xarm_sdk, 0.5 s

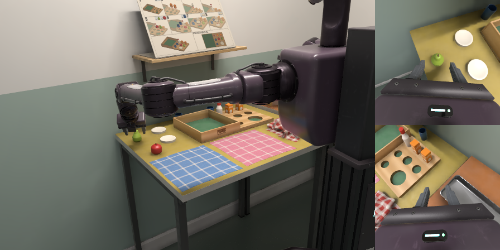R 657 -200 117, 32 56 -76, 87 -49 1, 41. L 546 550 59, 62 -16 -76, -25 -97 0, 64. Base. Camera -700 697 539, 89 -28 -35, -31 -95 -6
right.set_servo_cartesian([656.9, -200.3, 117.1, 179.6, -40.1, 61.2])
right.set_gripper_position(315)
left.set_servo_cartesian([545.6, 549.9, 58.8, 179.8, -40.1, -14.1])
left.set_gripper_position(491)
base.move(0.0, 0.0, 0.0)

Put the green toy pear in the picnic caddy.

right.set_servo_cartesian([657.1, -200.3, 117.1, 179.6, -40.1, 61.1])
left.set_servo_cartesian([566.7, 545.0, 34.6, 179.9, -40.1, -14.2])
base.move(-0.2, 0.2, 0.0)
